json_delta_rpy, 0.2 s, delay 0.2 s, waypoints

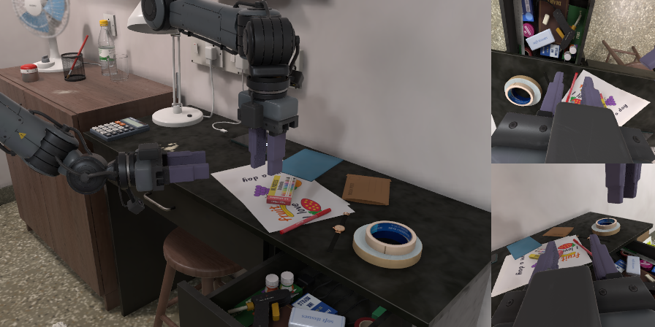R 336 118 276, 61 79 0, 79 -61 0, 50. L 482 135 317, 0 0 -100, -100 9 0, 30. Base. Camera 953 -455 660, -60 68 -41, 75 66 0

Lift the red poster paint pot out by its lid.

{"right": {"position": {"x": -0.2, "y": -0.1, "z": -44.5}, "rotation": {"roll": -0.4, "pitch": 0.5, "yaw": -0.1}}, "left": {"position": {"x": 0.2, "y": 0.0, "z": -44.6}, "rotation": {"roll": -0.2, "pitch": 0.1, "yaw": 0.8}}, "base": {"forward": 0.0, "left": 0.5, "turn_left": 0.0}}
